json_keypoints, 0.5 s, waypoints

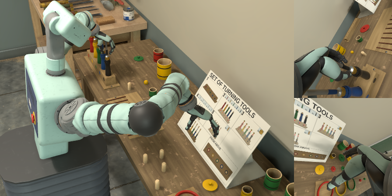R 461 -326 265, 0 1 -100, 78 -63 0, 81, tips 13 -10 103, 18 89 104, 3 90 105. L 369 472 195, 3 2 -100, -93 36 -2, 24, tips 13 -21 104, 21 -58 105, 5 -58 105. Base. Camera -120 -1206 1146, 32 75 -58, 92 -39 0
{"right": {"points": [461.3, -326.5, 384.6, 422.2, -294.1, 264.8, 500.4, -357.4, 264.5], "thumb": [12.6, -10.4, 103.3], "index": [17.8, 89.0, 104.3], "middle": [3.4, 89.6, 105.3]}, "left": {"points": [366.1, 469.5, 314.9, 348.8, 479.6, 194.5, 389.5, 464.0, 195.3], "thumb": [12.7, -21.4, 104.4], "index": [20.7, -57.6, 104.8], "middle": [5.1, -57.7, 105.4]}, "base": [0.0, 0.0, 0.000]}

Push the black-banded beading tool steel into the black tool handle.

{"right": {"points": [463.7, -322.2, 385.1, 424.5, -290.2, 265.2, 502.6, -353.5, 264.9], "thumb": [12.6, -10.3, 103.3]}, "left": {"points": [368.7, 474.2, 352.9, 350.1, 483.7, 232.8, 391.0, 468.2, 233.2], "thumb": [12.8, -20.7, 104.4], "index": [19.7, -57.6, 104.8], "middle": [5.1, -57.5, 105.5]}, "base": [0.0, -0.1, 0.000]}
